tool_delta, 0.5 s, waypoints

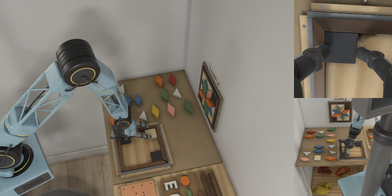R -162 1333 885, -5 97 23, 98 0 20, 41, tips 0 -33 176, 30 124 157, 0 31 178, -30 122 159. Base. Camera 1376, -3 76 65, 100 4 0

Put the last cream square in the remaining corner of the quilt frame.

R530497479500496500501t500499500i500500500m500500500r500504496
